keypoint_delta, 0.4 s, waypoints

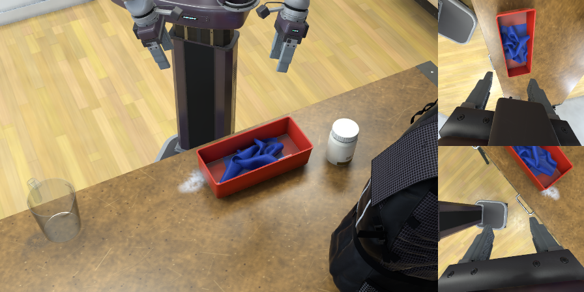R -141 1041 1202, 31 95 -3, -7 0 -100, 67. L 160 1025 1161, -22 94 -28, 16 -24 -96, 67. Camera 2260, 0 76 65, 100 0 0

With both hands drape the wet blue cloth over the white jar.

R569583434478510473527489509 L505588467465493511548504466
